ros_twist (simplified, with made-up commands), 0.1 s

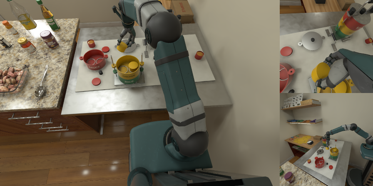R 657 221 190, -24 54 -80, 41 -69 -59, 53, tips 15 9 125, 24 78 126, 6 78 125. Base. Head -4 62. Camera 4 168 764, 46 -3 -88, -7 -100 0

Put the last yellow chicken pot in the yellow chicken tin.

twist: {linear: {x: -0.062, y: 0.014, z: 0.033}, angular: {x: -0.14, y: 0.33, z: -0.88}}
gripper: {position: 0.038}
thumb: {thumb_x: 0.000, thumb_y: 0.000, thumb_z: 0.000}
index: {index_x: 0.000, index_y: 0.000, index_z: 0.000}
middle: {middle_x: 0.000, middle_y: 0.000, middle_z: 0.000}
cmd_vel: {linear: {x: 0.000, y: 0.000}, angular: {z: 0.00}}
head: {pan: 0.00, tilt: 0.00}
